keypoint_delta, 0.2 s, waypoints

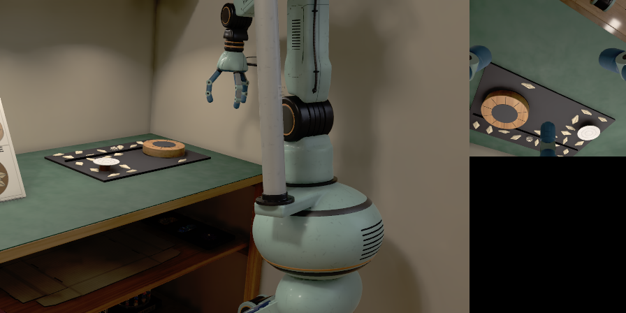R 9 279 1736, 0 100 0, -64 0 -77, 107, tips 0 -64 147, 52 30 147, -52 30 147. Base. Camera 518, 2 25 97, 100 -9 0

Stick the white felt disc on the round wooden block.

R442525488487501485509499513t500508500i491494500m509494500 B500500500
